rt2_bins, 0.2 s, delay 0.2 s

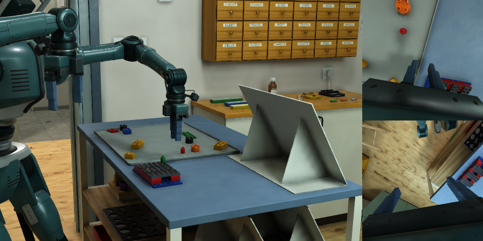R 368 -194 286, 0 0 -100, 0 100 0, 110. L 499 290 91, 0 0 -100, 69 -73 0, 27. Base. Camera 1049 -1260 503, -32 92 -21, 95 32 0

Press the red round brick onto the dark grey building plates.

0 128 128 128 128 128 128 0 128 148 116 128 128 128 192 128 128 128
